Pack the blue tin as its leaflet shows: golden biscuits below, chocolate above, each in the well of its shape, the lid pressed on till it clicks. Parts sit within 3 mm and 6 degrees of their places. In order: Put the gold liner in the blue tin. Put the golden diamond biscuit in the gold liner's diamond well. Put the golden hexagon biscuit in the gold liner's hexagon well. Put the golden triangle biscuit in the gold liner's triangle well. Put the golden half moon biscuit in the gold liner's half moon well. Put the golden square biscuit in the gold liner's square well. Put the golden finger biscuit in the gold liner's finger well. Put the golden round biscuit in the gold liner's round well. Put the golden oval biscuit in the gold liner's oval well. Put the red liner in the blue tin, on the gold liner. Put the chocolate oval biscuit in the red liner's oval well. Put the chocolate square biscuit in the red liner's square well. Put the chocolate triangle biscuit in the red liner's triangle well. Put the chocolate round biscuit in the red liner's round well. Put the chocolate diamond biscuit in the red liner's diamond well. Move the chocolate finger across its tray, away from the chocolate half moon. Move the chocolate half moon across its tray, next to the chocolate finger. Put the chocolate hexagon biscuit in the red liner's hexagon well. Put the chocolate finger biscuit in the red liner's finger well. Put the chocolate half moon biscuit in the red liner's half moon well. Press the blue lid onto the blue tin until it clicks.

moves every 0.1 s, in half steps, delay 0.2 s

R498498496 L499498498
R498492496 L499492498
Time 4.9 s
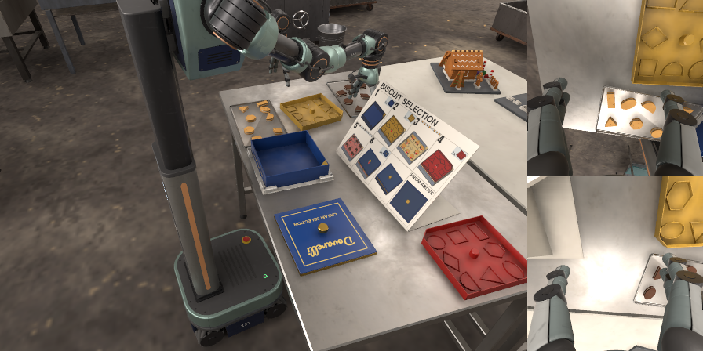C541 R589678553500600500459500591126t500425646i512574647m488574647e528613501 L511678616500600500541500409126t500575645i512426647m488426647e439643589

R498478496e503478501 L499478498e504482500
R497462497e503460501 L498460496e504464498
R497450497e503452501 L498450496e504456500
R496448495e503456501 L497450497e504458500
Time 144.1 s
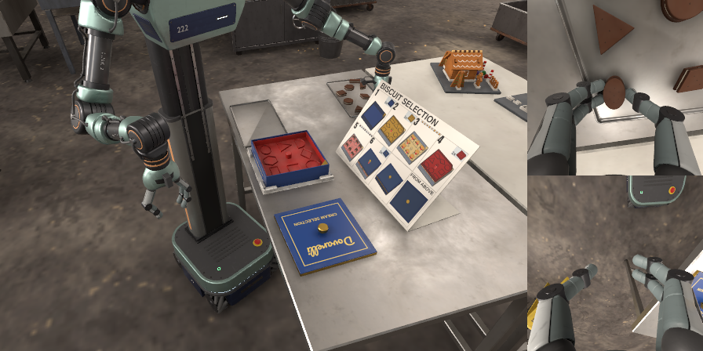C541 R433671413500600500576500565050t500466645i512533646m488533646e375633464 L614705593500600500502500600027t500522645i512478646m488478646e543611603

L497466499
L498456501
L498448501
L496444502
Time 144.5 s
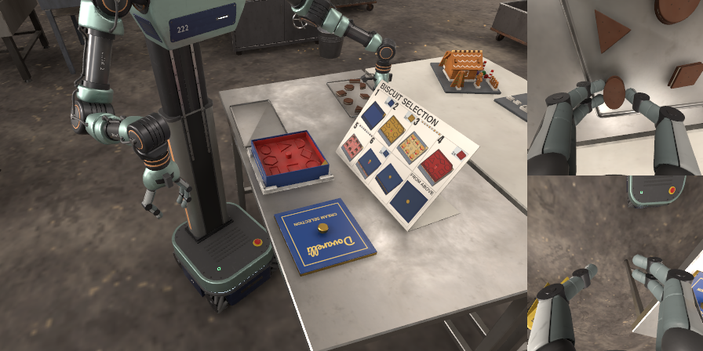C541 R433671413500600500576500565050t500466645i512533646m488533646e375633464 L614701593500600500502500600027t500522645i512478646m488478646e543608607

L496446502
L498452501
L498462501
L497478499
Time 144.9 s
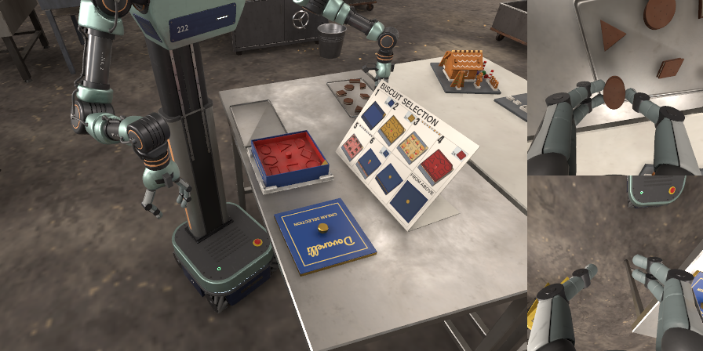C541 R433671413500600500576500565050t500466645i512533646m488533646e375633464 L614690593501600500502500600027t500522645i512478646m488478646e544599615

hold
hold
hold
B498496499
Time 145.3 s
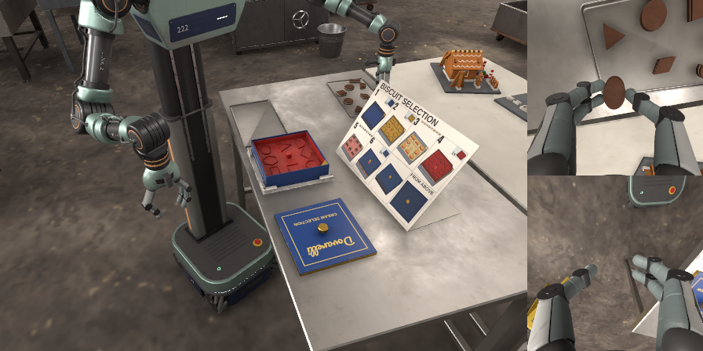C541 R433671413500600500576500565050t500466645i512533646m488533646e376633464 L614685593500600500502500600027t500522645i512478646m488478646e545594618

B494484495
L494494500 B489470490
B485460486
B484458486
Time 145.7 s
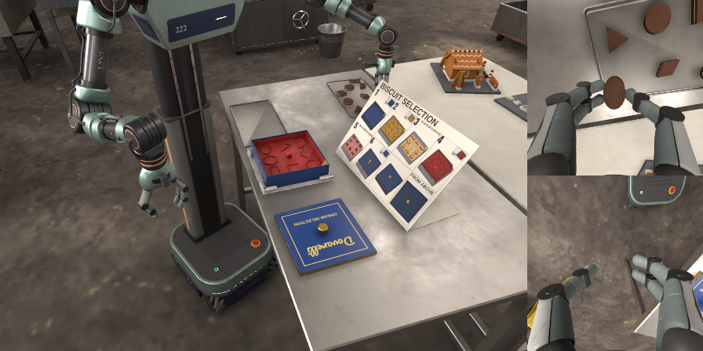C541 R429671412499600500577501564050t500466645i512533646m488533646e372633463 L611686590499600499503501600027t500522645i512478646m488478646e543594616

B487467489
B493483494
hold
hold
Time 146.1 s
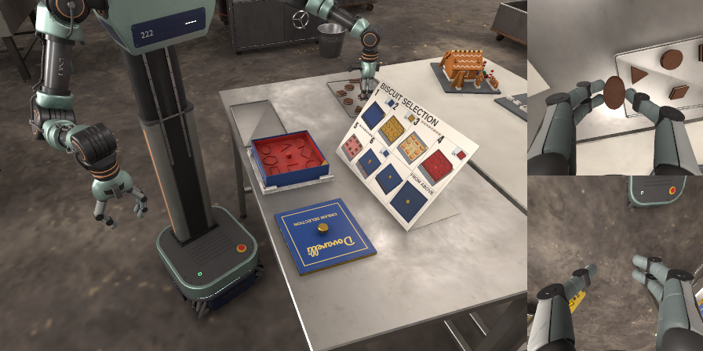C541 R403672405501600501579499561050t500466645i512533646m488533646e352633460 L593682577501600500507500600027t500522645i512478646m488478646e529593606

hold
hold
hold
hold
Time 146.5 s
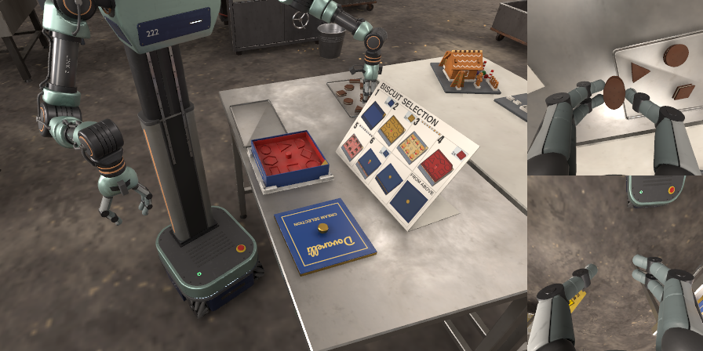C541 R409671407499600500579501561050t500466645i512533646m488533646e352633460 L598686578499600499507501600027t500522645i512478646m488478646e528594605

hold
hold
hold
L486502482500488500500
